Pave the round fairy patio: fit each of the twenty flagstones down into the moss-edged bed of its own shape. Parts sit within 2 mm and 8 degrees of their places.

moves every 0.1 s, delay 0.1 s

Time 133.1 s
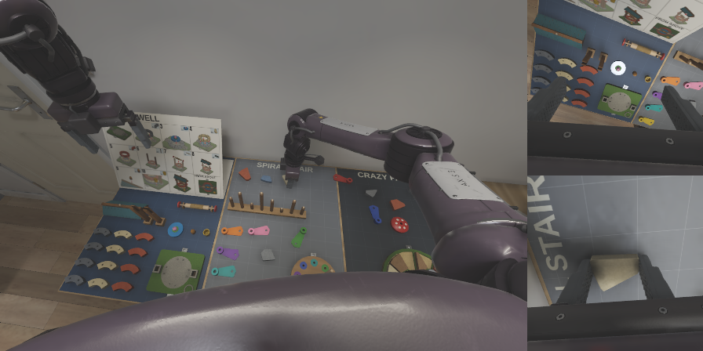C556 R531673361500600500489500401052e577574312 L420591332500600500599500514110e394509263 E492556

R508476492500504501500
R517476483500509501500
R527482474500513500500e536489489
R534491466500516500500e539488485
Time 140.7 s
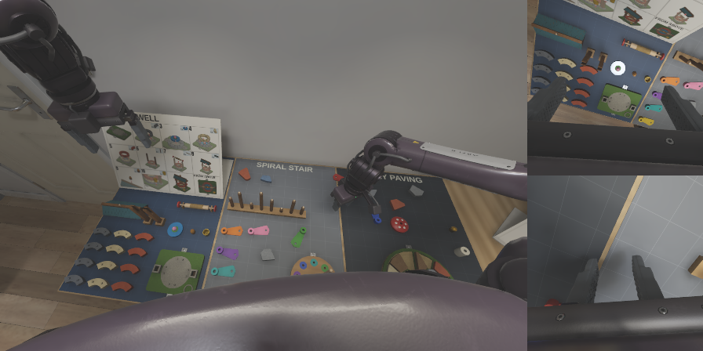C556 R570663330500600500409500459038e620564285 L420591332500600500599500514110e394509263 E492556

R456499527500483500500
R455499526500483500500
R454499525500482500500
R454499524501482500500
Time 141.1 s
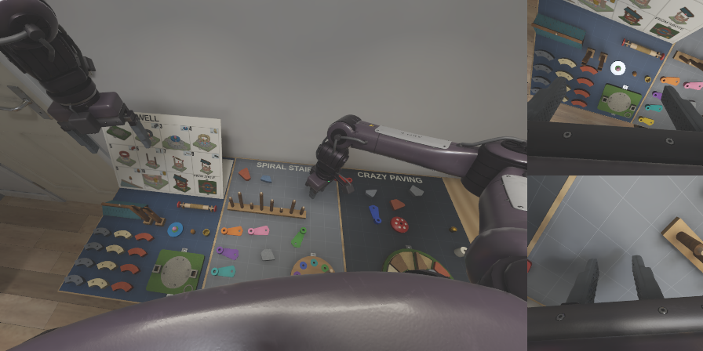C556 R550663342500600499423500436038e604570300 L420591332500600500599500514110e394509263 E492556

R454500522501483500500e453500526
R453499522501483500500
R453498521501483500500
R454499519500483500500
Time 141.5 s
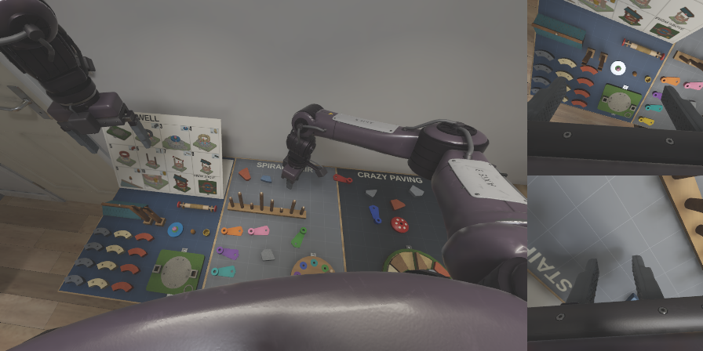C556 R529663353500600500444500417038e584570311 L420591332500600500599500514110e394509263 E492556

R460500516500483500500
R469500511500483500500
R480500507501487501500
R489500503501491501500
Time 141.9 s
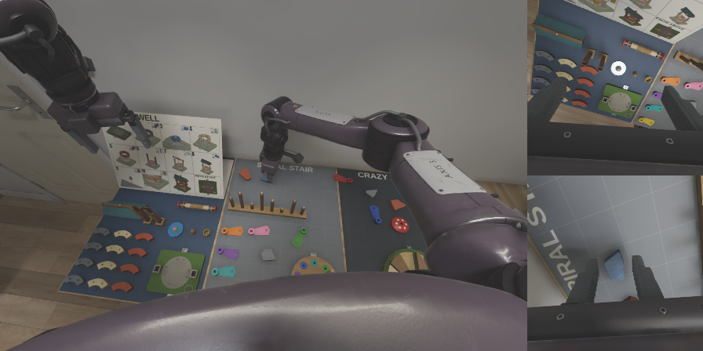C556 R511664361501600499468500405038e564569316 L420591332500600500599500514110e394509262 E492556

R497500501
R500500499500499500500
hold
hold
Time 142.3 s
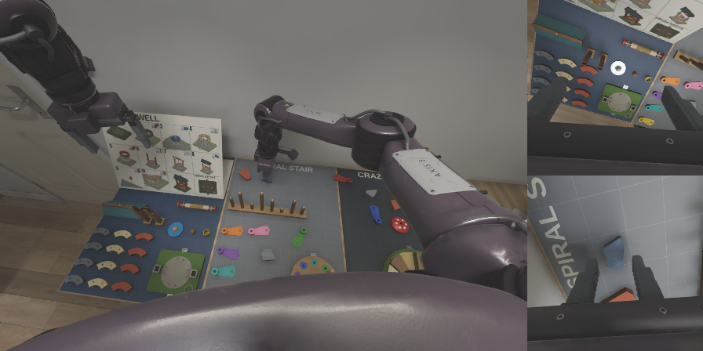C556 R508664362500600500475500403038e559569316 L420591332500600500599500514110e394509263 E492556

R501499499
hold
R501506499501497500500
R499518500501493500500
R499522500500493500500
